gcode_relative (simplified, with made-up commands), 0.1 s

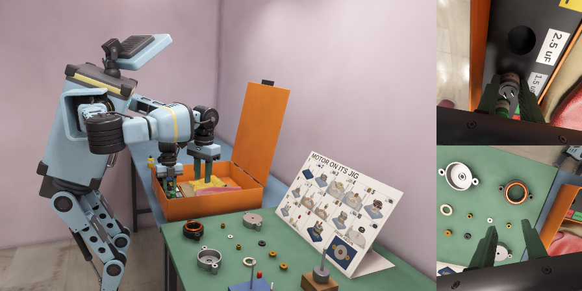R 424 -454 246, 0 -1 -100, -64 77 0, 36. L 322 -180 68, 4 -17 -98, 98 19 0, 27. Base. Camera 291 -1415 642, 18 94 -28, 98 -17 5

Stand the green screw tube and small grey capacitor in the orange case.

T2 G91 G1 X0.0 Y0.0 Z0.0 A0.0 B0.0 C0.0 S41.7
